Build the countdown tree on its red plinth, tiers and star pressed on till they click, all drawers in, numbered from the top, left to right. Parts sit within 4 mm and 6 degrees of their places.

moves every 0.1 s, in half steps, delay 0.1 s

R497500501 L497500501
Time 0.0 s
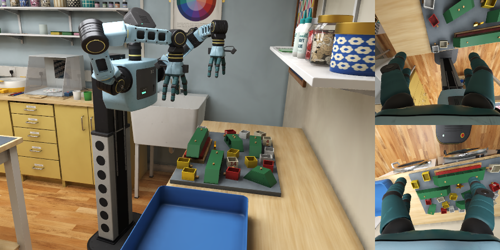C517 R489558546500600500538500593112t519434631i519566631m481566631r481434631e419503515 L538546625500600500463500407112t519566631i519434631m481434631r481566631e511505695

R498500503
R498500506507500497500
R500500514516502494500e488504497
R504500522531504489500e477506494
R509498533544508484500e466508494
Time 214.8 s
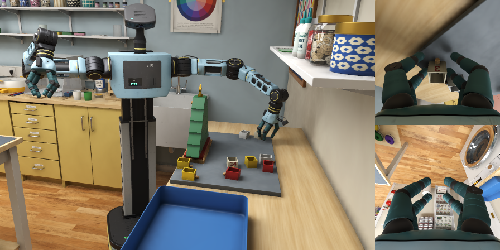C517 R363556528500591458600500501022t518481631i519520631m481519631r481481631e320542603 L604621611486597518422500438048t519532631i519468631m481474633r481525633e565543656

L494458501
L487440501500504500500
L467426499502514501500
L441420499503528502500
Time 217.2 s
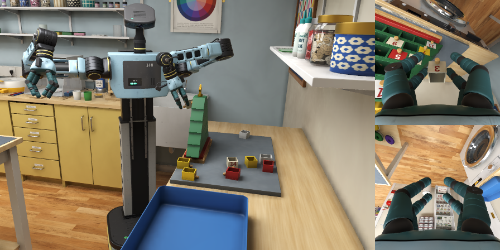C517 R363556528500591458600500501022t518481631i519520631m481519631r481481631e320542603 L494578592540592506486500599048t519532631i519468631m481474633r481525633e544517622

L450510387498582496500
L474510406497566498500
L496506435497546498500
L507504461
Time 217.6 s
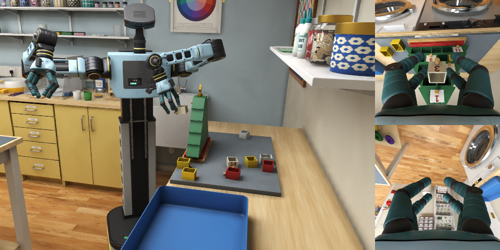C517 R363556528500591458600500501022t518481631i519520631m481519631r481481631e320542603 L486580574540591489529499596048t519532631i519468631m481474633r481525633e533518612

L509502482497514501500
hold
hold
hold
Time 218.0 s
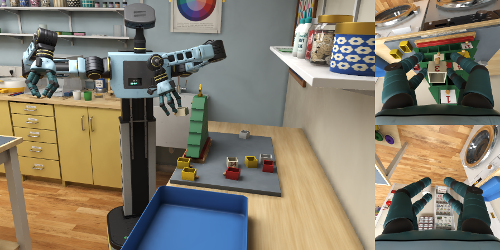C517 R363556528500591458600500501022t518481631i519520631m481519631r481481631e320542603 L487580570539591484537500593048t519532631i519468631m481474633r481525633e534519612

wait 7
L502500504
L504500505
hold
hold
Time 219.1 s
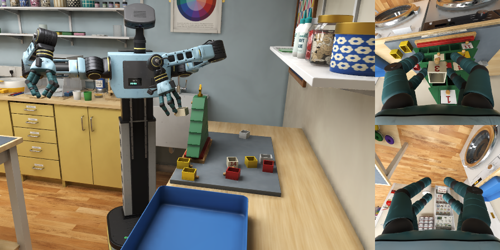C517 R363556528500591458600500501022t518481631i519520631m481519631r481481631e320542603 L487580570539591484537500593048t519532631i519468631m481474633r481525633e534519612

hold
L512498501499498497500
L521498497
L527498496
L526498498498498499500
